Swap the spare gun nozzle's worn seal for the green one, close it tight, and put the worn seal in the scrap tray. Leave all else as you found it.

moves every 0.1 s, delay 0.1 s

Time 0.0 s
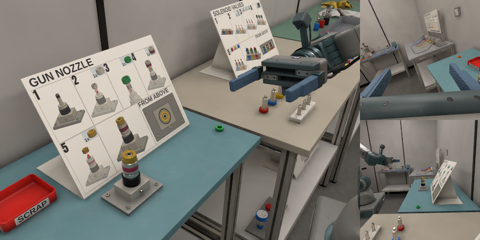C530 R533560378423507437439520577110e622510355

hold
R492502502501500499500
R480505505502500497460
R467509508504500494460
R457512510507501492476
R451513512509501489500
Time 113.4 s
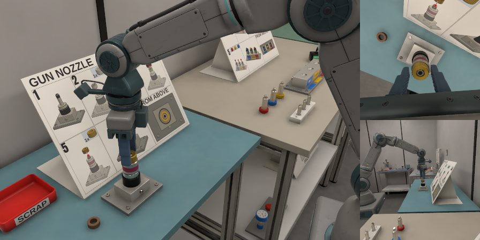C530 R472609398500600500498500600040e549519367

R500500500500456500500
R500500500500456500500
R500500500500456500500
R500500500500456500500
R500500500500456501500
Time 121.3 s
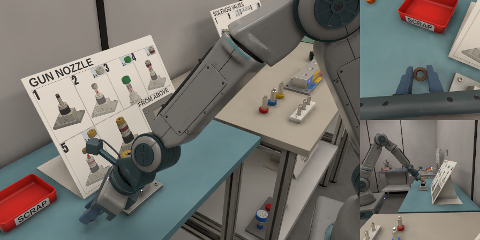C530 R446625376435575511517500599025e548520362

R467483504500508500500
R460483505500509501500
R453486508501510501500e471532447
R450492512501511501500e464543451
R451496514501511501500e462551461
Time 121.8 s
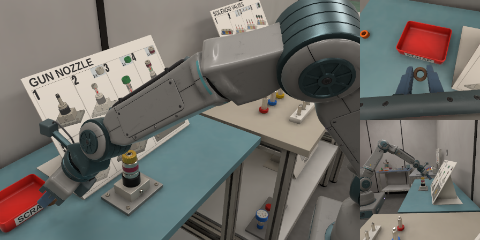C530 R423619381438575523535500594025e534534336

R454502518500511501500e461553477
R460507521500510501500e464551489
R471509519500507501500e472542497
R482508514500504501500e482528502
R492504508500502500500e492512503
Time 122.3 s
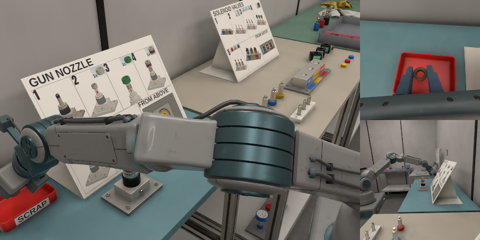C530 R407622389442575531547500588025e517558329

R498501503500501500500e498502502
hold
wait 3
R500499501
hold
hold
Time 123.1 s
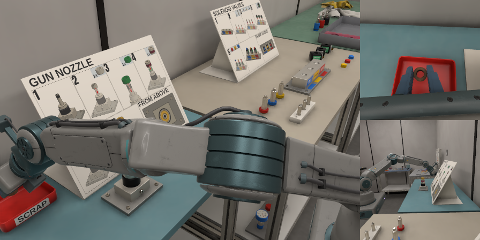C530 R406622390442575531547500588025e516559330

hold
R501506501
R501512501
R500516500
R500517500
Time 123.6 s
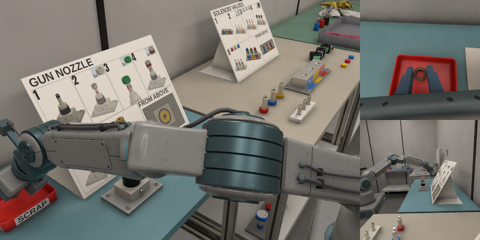C530 R406628390442575531547500588025e516560330

R500515500
R500511500
R500507500
hold
R500501500
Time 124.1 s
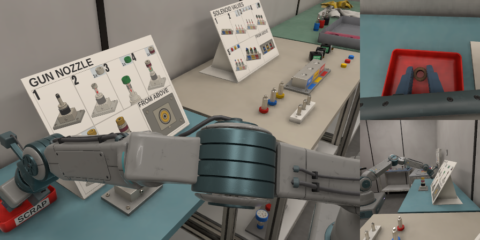C530 R406632390442575531547500588025e515562330

hold
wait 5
R500500500500500500515
hold
hold
hold
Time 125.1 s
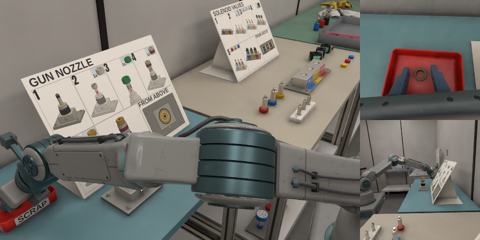C530 R406632390442575531547500588040e515562330

R503494498500500500506
R508484495500498500500
R517475489500496501524
R528472483500496501500
R536474477501495500500
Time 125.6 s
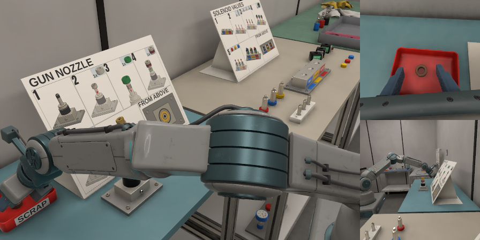C530 R413623385440575529543500590070e522551328

R540476476501495500500
R541478477500495500500
R541478478500495500500
R538477482500495500500
R531477488500495500500
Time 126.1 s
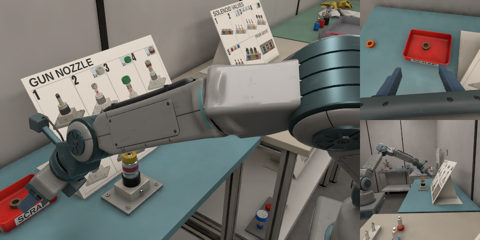C530 R434610372436574523534500594070e545530325

R518479500500496500500
R502482512500497500500
R486485522500497500500
R474489529500496500500
R472494528500496500500
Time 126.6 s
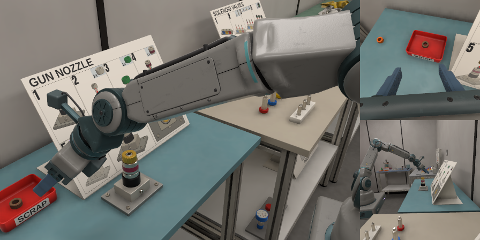C530 R435601378435573519528500596070e546526333

R477499522500496501500
R486500512
R494500505
R499500500
hold
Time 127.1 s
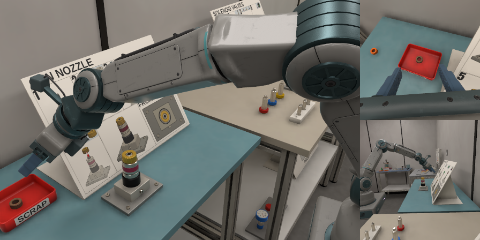C530 R427601386433573516523500597070e540528339

hold
hold
hold
hold
hold
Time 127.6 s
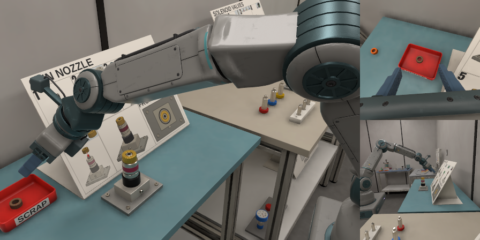C530 R427601386433573516523500597070e540528339

hold
hold
hold
hold
hold
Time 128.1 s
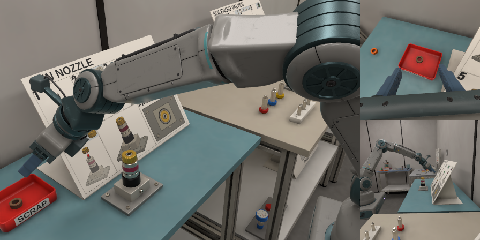C530 R427601386433573516523500597070e540528339

done
